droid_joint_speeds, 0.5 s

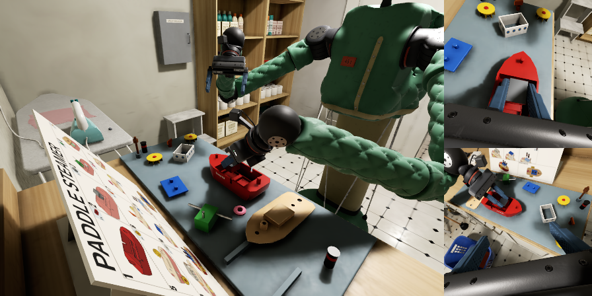R joints 47 39 -30 121 -121 84 12, 774 -149 1116, 54 48 -69, 67 -75 0, 110. L joints 54 26 -44 86 -97 80 -43, 894 36 966, 5 -68 -73, -100 -7 0, 33. Torso joints 685. Camera 1235 442 1300, -53 -70 -48, -80 60 1

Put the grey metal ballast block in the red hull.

[0.00, 0.00, 0.00, 0.00, 0.00, 0.00, 0.00, 0.00, -0.02, 0.00, -0.01, -0.01, -0.01, -0.02, -0.02, 0.75, 0.000]
